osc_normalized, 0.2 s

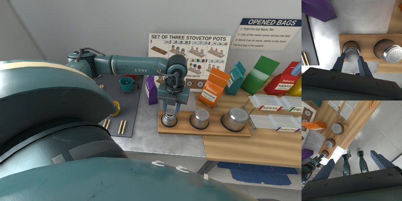R 477 -54 376, 0 0 -100, 0 -100 0, 110. L 399 249 97, 1 -1 -100, 48 -88 2, 40. Base. Head 45 47. Camera 86 56 537, 48 48 -73, 71 -71 0

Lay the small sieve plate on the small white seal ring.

[0.000, 0.000, 0.000, 0.000, 0.000, 0.000, -1.00, 0.003, -0.002, -0.045, 0.000, 0.000, 0.000, 0.36, 0.000, 0.000, 0.000, 0.000, 0.000]
